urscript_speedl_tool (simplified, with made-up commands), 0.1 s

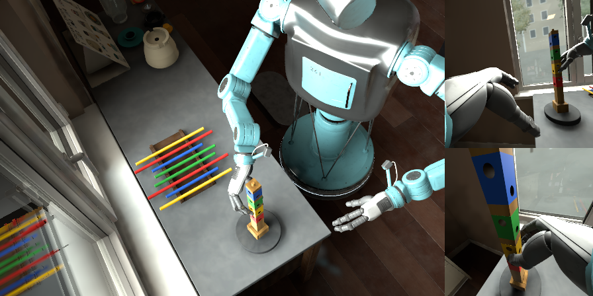R -32 1171 464, 44 71 -55, -80 3 -60, 24, tips 15 25 124, 24 63 125, 7 64 125. L 233 1199 443, -76 65 6, 48 49 73, 96, tips 15 12 123, 21 -106 124, 4 -106 125. Base. Camera 2094, -9 86 50, 99 11 0

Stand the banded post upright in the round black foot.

right: speedl(in_tool([-0.002, 0.000, 0.002, 0.00, 0.00, 0.00]), a=5)
right: rq_move(230)
right: set_thumb([0.000, 0.000, 0.000])
right: set_index([0.000, 0.000, 0.000])
right: set_middle([0.000, 0.000, 0.000])
left: speedl(in_tool([0.000, 0.000, 0.000, 0.00, 0.00, 0.00]), a=5)
left: rq_move(0)
left: set_thumb([0.000, 0.000, 0.000])
left: set_index([0.000, 0.000, 0.000])
left: set_middle([0.000, 0.000, 0.000])
set_base([0.000, 0.000, 0.00])
